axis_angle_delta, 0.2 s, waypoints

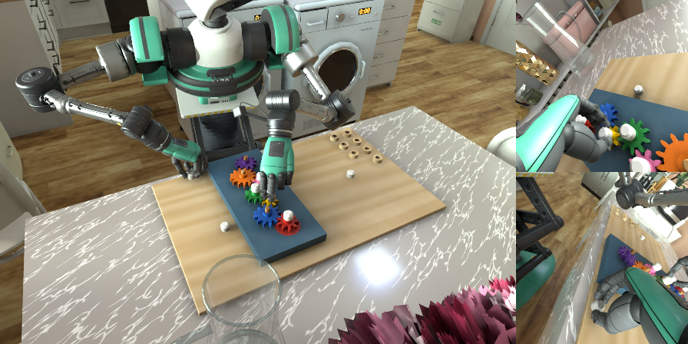R 386 -150 799, 0 0 -100, 0 100 0, 16, tips 15 32 125, 24 62 126, 6 63 125, -10 40 66, -22 39 60. L 573 27 850, 4 0 -100, -91 42 -4, 12, tips 16 -33 124, 24 -59 125, 6 -61 125, -10 -43 56, -22 -42 51. Base. Camera 1172 -166 1447, -74 20 -65, 27 96 0

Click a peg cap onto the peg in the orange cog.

right position: 0.2 0.0 -0.1; rotation: -0.01 1.00 0.00 0.1; gripper: 0.0; thumb: 0.3 2.5 -1.0; index: -0.2 -1.1 -0.4; middle: 0.0 -1.2 -0.4; ring: 0.0 0.0 -0.2; little: 0.1 0.0 -0.2
left position: 0.0 0.1 -0.2; rotation: 0.43 0.90 0.04 1.1; gripper: 0.0; thumb: 0.4 -3.2 -1.4; index: -0.3 1.5 -0.6; middle: 0.0 1.5 -0.7; ring: 0.0 0.0 0.1; little: 0.1 0.1 0.1
base: 0.0 0.0 0.0
